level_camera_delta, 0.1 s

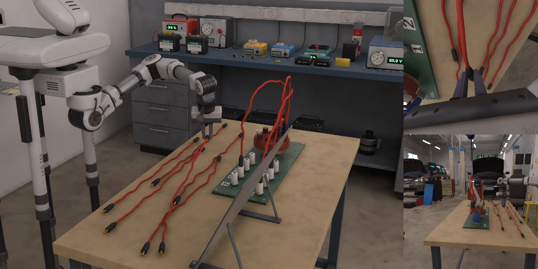R 23 643 1696, 4 96 27, -100 2 5, 14. Base. Camera 1566, 0 35 94, 100 0 0

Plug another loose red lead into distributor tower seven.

R530481505485485500486 B500500500
